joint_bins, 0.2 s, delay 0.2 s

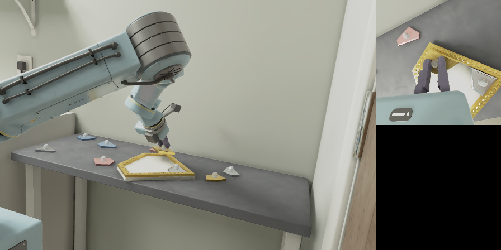R joints 69 60 72 117 -128 51 -114, 599 -193 66, 64 -13 -76, -20 -98 0, 14. Torso joints 424. Camera -265 -555 329, 93 31 -20, 34 -94 9

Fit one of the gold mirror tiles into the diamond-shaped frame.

127 131 125 129 122 129 132 2 128
